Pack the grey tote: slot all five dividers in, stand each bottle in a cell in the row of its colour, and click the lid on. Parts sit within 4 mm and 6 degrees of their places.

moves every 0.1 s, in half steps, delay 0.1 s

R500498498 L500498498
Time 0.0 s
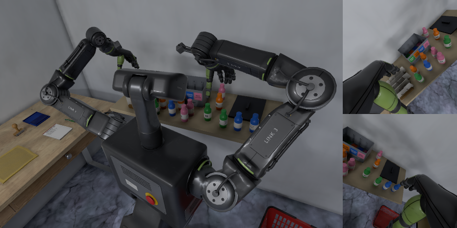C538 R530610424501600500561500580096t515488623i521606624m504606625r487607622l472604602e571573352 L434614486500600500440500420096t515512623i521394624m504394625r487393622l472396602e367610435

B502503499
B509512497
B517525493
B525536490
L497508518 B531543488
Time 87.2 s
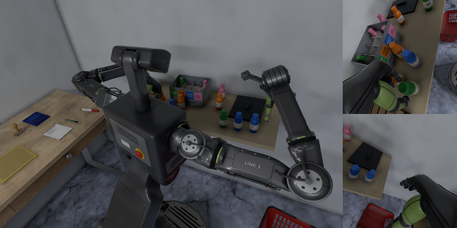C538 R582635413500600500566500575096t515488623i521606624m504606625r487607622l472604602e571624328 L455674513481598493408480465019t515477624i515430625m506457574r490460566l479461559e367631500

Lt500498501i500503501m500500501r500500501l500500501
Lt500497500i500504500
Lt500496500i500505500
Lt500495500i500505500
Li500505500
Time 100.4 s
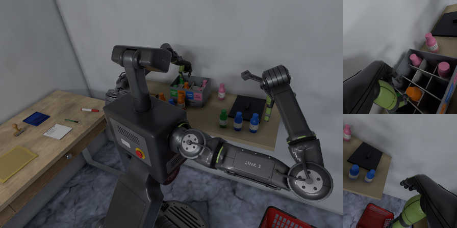C538 R582636413500600500566500575096t515488623i521606624m504606625r487607622l472604602e571624328 L503663550500600500419500442017t515476624i515431625m506457573r490460565l479461557e417649522

Ll500500502e494492501
Le487476504
L498498500l500500501e481464505
Le485466504
Le486470502
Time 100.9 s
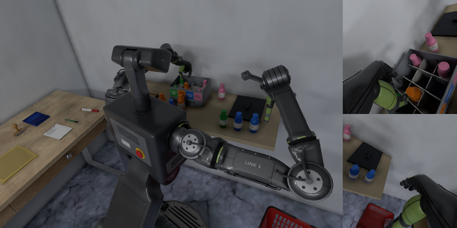C538 R582635413500600500566500575096t515488623i521606624m504606625r487607622l472604602e571624328 L503663550500600500419500442017t515476624i515431625m506456574r490460566l479461559e415645522

hold
hold
Le498492502
hold
hold
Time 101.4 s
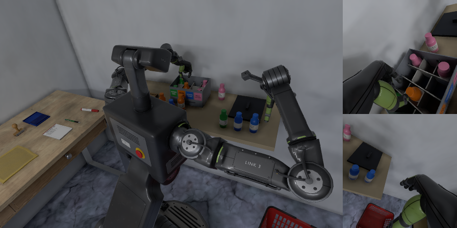C538 R582636413500600500566500575096t515488623i521606624m504606625r487607622l472604602e571624327 L503663550500600500419500442017t515476624i515431625m506456574r490460566l479461559e412640523

L501496494t500501500i500498500
L510500477t500506500i500494500
L523502455496500497500
L538502427495500495500
L549502407493500495500
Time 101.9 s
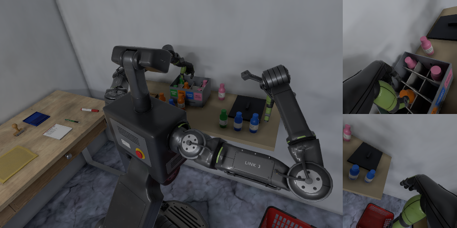C538 R582635413500600500566500575096t515488623i521606624m504606625r487607622l472604602e571624328 L508663541502600498419501442025t515481624i515426625m506456574r490460566l479461559e415641523

L555502395491500494500
L558504392491500494500
L558504390491500494500
L558504390491500494500
L558502392491500494500
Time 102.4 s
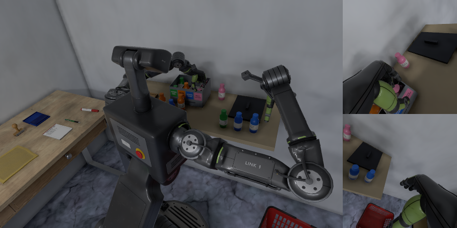C538 R582636413500600500566500575096t515488623i521606624m504606625r487607622l472604602e571624328 L523664515507599491419500441026t515481624i515425625m506456574r490460566l479461559e428644523

L558502394491500494500e577504486
L558502392491500494500e580504480
L558504394491500492500e583508473
L555506395491500492500e584510467
L550506405493500495500
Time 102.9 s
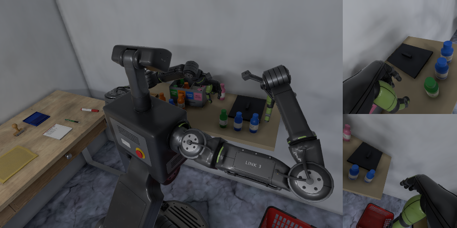C538 R582636413500600500566500575096t515488623i521606624m504606625r487607622l472604602e571624327 L540666486512598483419500441026t515481624i515425625m506456574r490460566l479461559e450646518

L535510433494500497500
L519518460496500497500
L505514485
hold
hold
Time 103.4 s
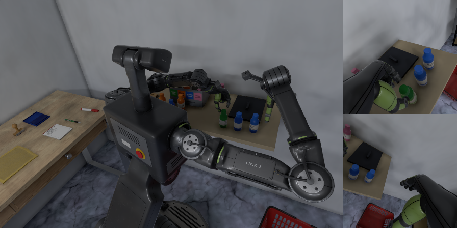C538 R582636413500600500566500575096t515488623i521606624m504606625r487607622l472604602e571624328 L547669473515597480419500441026t515481624i515425625m506456574r490460566l479461559e462649512

hold
L500510500
L500520500i500501500
L500522502t500495499i500505499r500500499
L500518502t500495500i500505500r499500500
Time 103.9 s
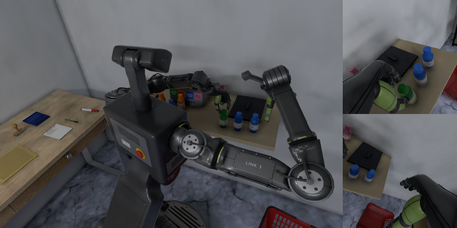C538 R582636412500600500566500575096t515488623i521606624m504606625r487607622l472604602e571624328 L548672473515597479419500441025t515481624i515426625m506456574r490460566l479461559e462650512

L500510502r500500501
Lt500498501i500503501r500500501
Lt500497500i500505500
L496498499t500497500i500506500
Lt500496500i500506500
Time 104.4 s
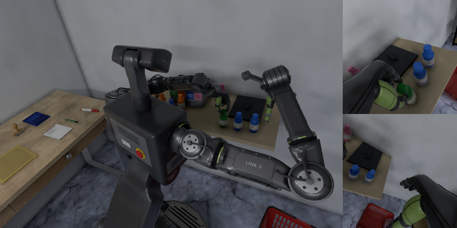C538 R582636413500600500566500575096t515488623i521606624m504606625r487607622l472604602e571624328 L548675473515597480419500441015t515475624i516434626m506456574r490460566l479461560e461652512

Lt500496500i500506500
Lt500496500i500502499
Lt500497499i500506498r500500499
Lt500490497i501512496m500500498r500500497l500500498
Lt501484495i503518494m500500497l501500497
